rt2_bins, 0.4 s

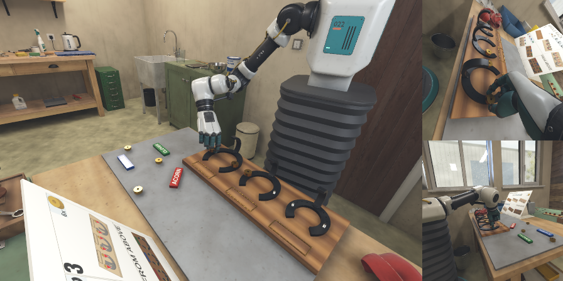R 373 -283 52, 0 0 -100, 64 77 0, 6, tips 6 31 124, 25 60 126, 7 45 70, -10 42 62, -21 40 56. Base. Camera 910 48 447, -73 -46 -50, -55 83 5

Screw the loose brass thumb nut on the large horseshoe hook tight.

0 128 128 128 128 128 128 255 131 128 127 125 129 128 128 128 128 128 128 128 128 128 128 128 128 128
